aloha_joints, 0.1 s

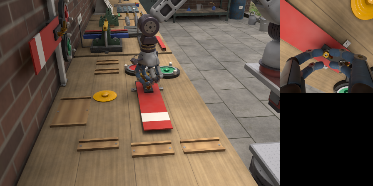R joints -5 44 90 0 46 56, 903 53 58, 0 0 -100, 62 -78 0, 13, tips 19 -15 130, 18 15 130, -18 15 130, -18 -14 130. Torso joints 404. Base. Camera 1018 1017 522, -7 -88 -47, -100 9 -1
[-0.085, 0.767, 1.569, 0.002, 0.808, 0.980, 0.11, 0.019, -0.015, 0.130, 0.018, 0.015, 0.130, -0.018, 0.015, 0.130, -0.018, -0.014, 0.130, 0.404, 0.000, 0.000, 0.000]

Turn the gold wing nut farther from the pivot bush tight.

[-0.086, 0.768, 1.568, 0.000, 0.809, 0.424, 0.11, 0.019, -0.015, 0.130, 0.018, 0.014, 0.130, -0.018, 0.015, 0.130, -0.018, -0.015, 0.130, 0.404, 0.000, 0.000, 0.000]
